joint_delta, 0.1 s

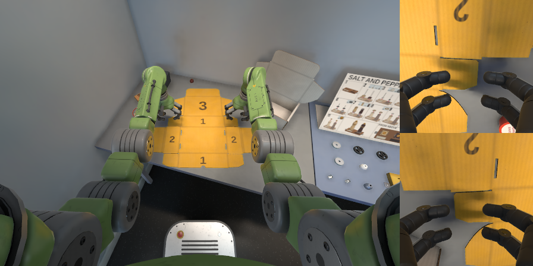R joints 2 30 35 31 147 118 50, 643 -187 45, 0 11 -99, 1 99 11, 42, tips 18 -29 130, 18 29 131, -18 29 131, -18 -29 130. L joints -2 32 34 30 45 -117 -49, 646 152 44, 0 -10 -99, 1 99 -10, 42, tips 19 29 131, 18 -29 130, -18 -29 130, -18 29 130. Torso joints 698. Base. Head 0 57. Camera 106 0 731, 54 0 -84, 0 -100 0

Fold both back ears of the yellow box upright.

R500505484500509484508501t500500500i500500500m500500500r500499500 L500506484499491517490501t500500499i500500500m500500500r500501501 B500500500
